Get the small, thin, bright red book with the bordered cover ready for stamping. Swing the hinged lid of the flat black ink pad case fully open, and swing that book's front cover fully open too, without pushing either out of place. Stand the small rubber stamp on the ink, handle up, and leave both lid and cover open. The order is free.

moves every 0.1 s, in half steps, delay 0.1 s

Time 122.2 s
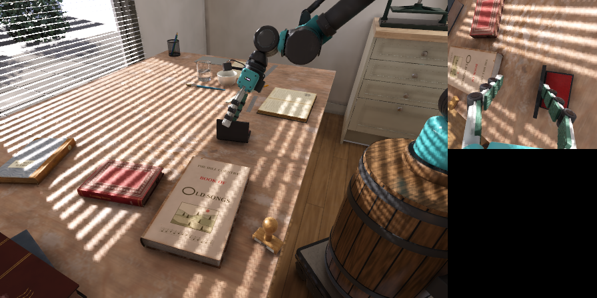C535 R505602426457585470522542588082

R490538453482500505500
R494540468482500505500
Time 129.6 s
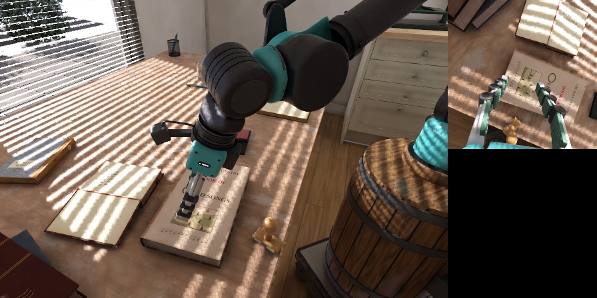C535 R486592337467594510514494599062

R603494494496496500500
R603498494496494500500
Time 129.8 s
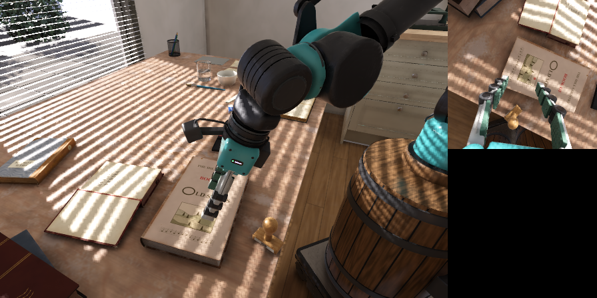C535 R497592336466594508512496599062

R603502494497494498500
R600506495495496497500
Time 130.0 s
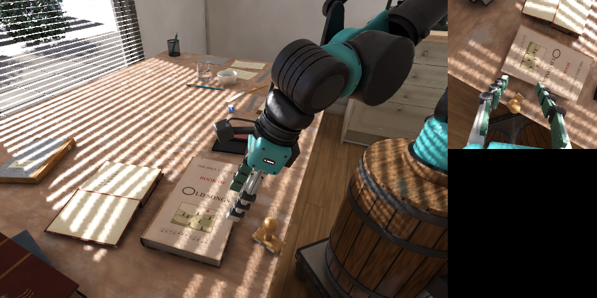C535 R506592336466594506511497599062

R595512496497496498500
R572514498498498499500
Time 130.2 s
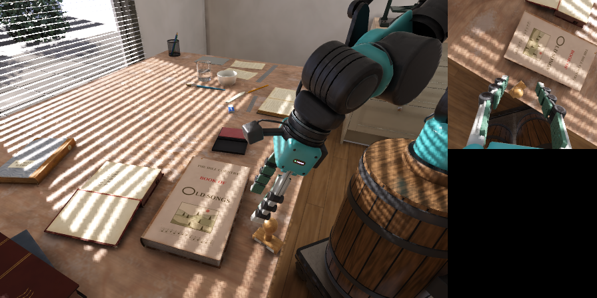C535 R519593335466594504509499600062

R546514498
R522508500
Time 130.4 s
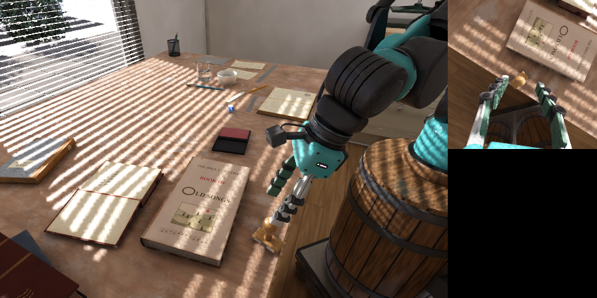C535 R525595335466594503508499600062

hold
hold
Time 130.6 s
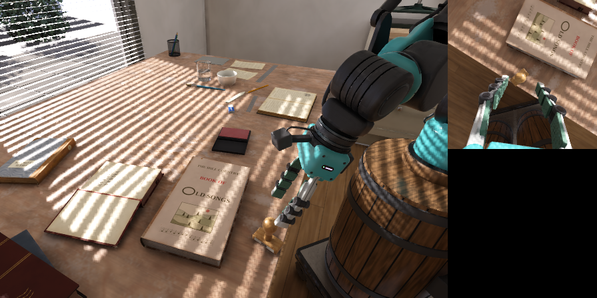C535 R528596335466594503508499600062

hold
hold
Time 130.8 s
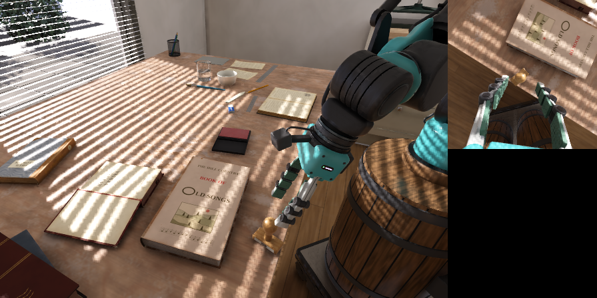C535 R528596335467594503508499600062

R497514498
R490534496
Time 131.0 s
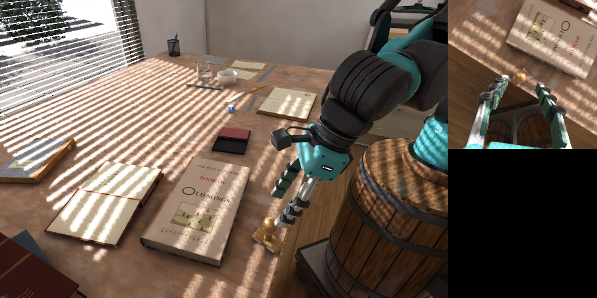C535 R528596335467594503508499600062

R486546496498498499500
R486546496
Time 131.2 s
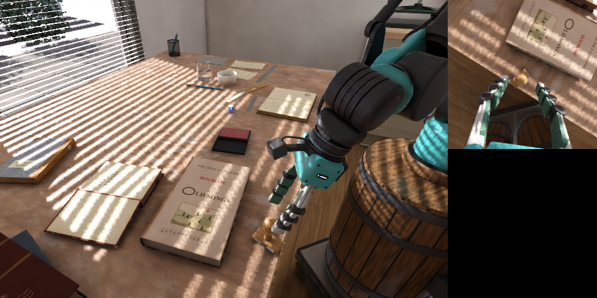C535 R526601334467594503508500600062

R489536498
R494524501
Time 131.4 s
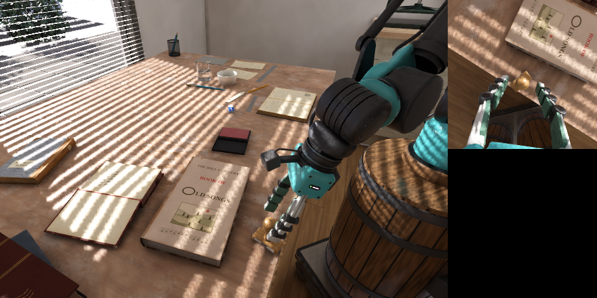C535 R524607334467594502507500600062

R499510502
R500500500
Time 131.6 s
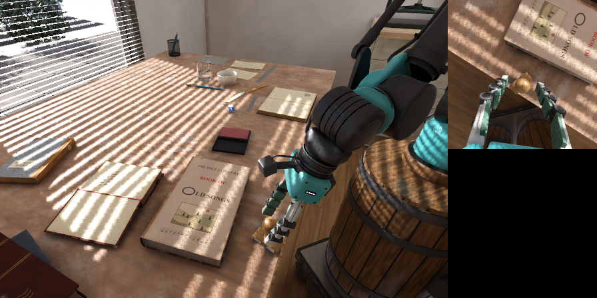C535 R524609334467594502507500600062

R501498498500500500460
R501498498499500502460
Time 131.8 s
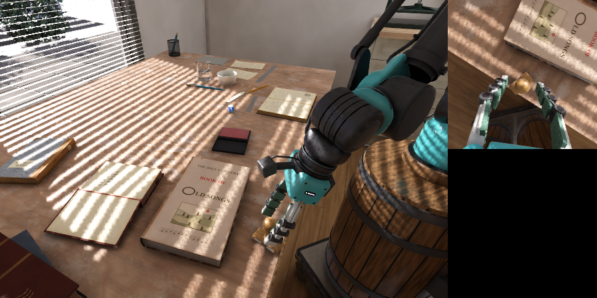C535 R524609334467594502507500600062

R502498501499500502460
hold
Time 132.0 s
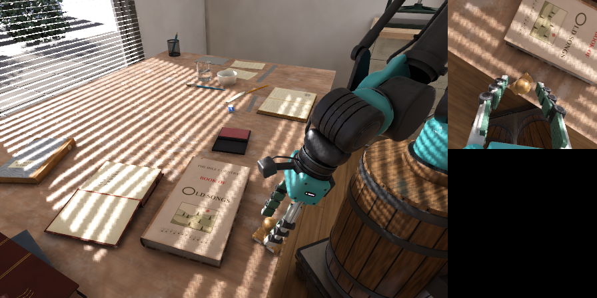C535 R523609334467594502507500600062

hold
R503496499500500500460
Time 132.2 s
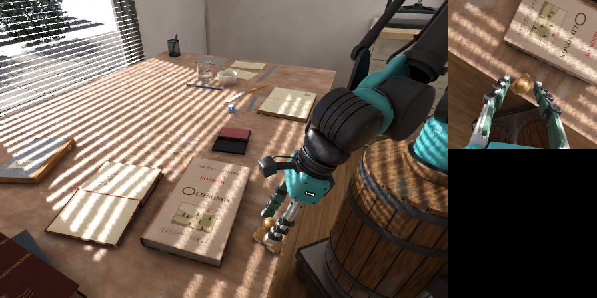C535 R524609334467594502507501600052

R503496499500500500460
hold
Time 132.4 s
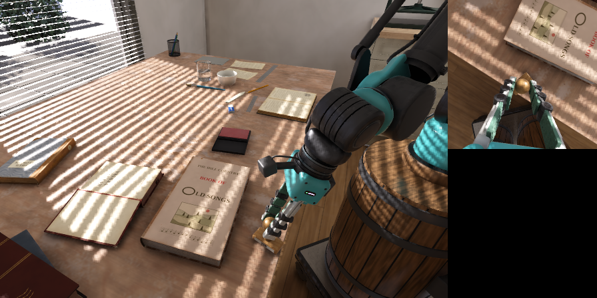C535 R524609334467594502507501600030

hold
hold
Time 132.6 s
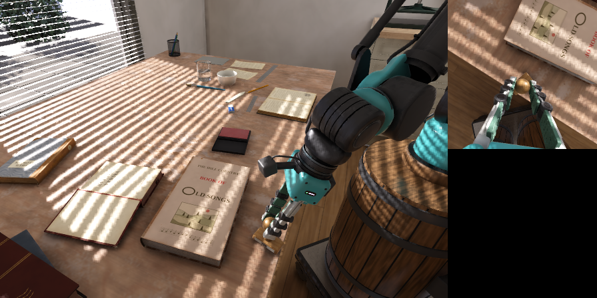C535 R524609334467594502507501600029

hold
hold
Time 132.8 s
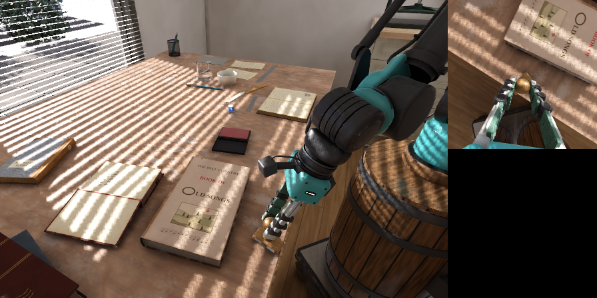C535 R524609334467594502507501600029

hold
R501476510
R498454525
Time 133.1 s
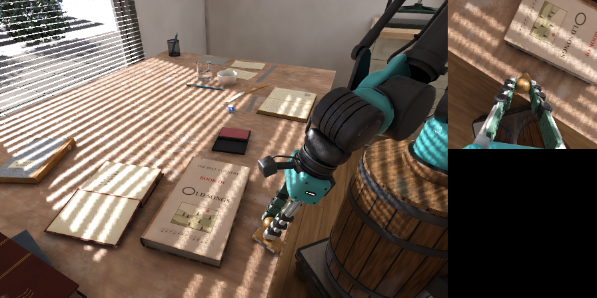C535 R524609334467594502507501600029

R495442553
R490442579500498500500
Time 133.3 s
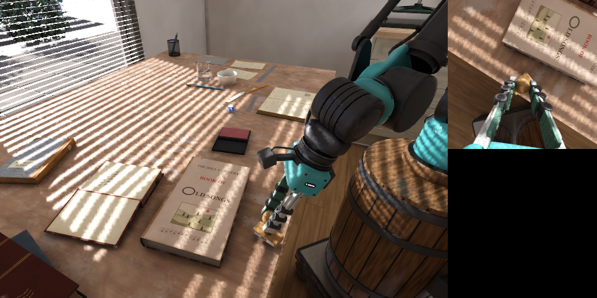C535 R523605337467594502507501600029

R489452595502494501500
R488464601502490501500
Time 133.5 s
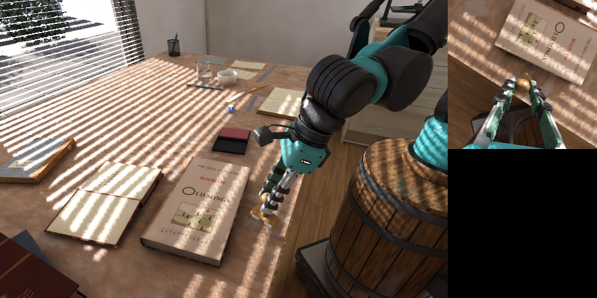C535 R522598345467595501506501600029

R487474606502488501500
R488480608502490501500
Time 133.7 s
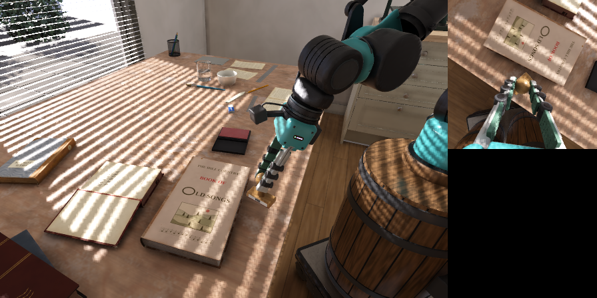C535 R521595356467594500502501600029

R489484607502490501500
R488488608502490501500
